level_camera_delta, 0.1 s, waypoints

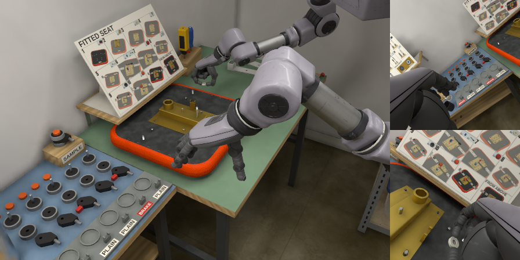R 12 749 1235, -5 99 -8, -89 -1 46, 6, tips 16 30 108, 22 59 110, 5 44 72, -11 40 64, -27 38 58. L 21 494 515, -4 100 -8, 87 0 -49, 96, tips 15 12 123, 26 -105 124, 5 -106 125, -16 -106 122, -40 -102 103. Base. Camera 893, -2 62 79, 100 3 0

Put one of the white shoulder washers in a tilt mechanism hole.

R465512504504527499498t500501499i500499500m500500500r500500500l500500501 L500500500501500500500t500500500i500500500m500500500l500500500 B500500500
